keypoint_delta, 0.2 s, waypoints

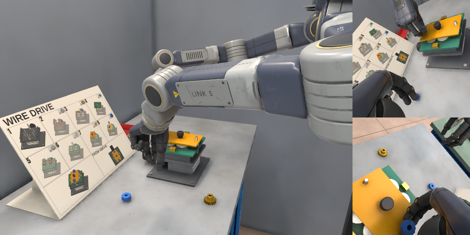R -40 345 868, 2 97 23, -11 23 -97, 19, tips 15 28 124, 24 62 126, 6 63 125, -10 42 56, -22 42 51. L -51 315 583, 0 100 0, 41 0 -91, 29, tips 15 -25 125, 24 -69 125, 6 -69 125, -10 -40 66, -22 -39 59. Base. Camera 486, 0 33 94, 100 0 0

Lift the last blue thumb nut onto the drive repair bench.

R513500504461504478488497510t501521493i498488496m500488495r500500500l501500500 L500500500501501496497501504t500500500i500499500m500500500r500500499l500500499 B500500500
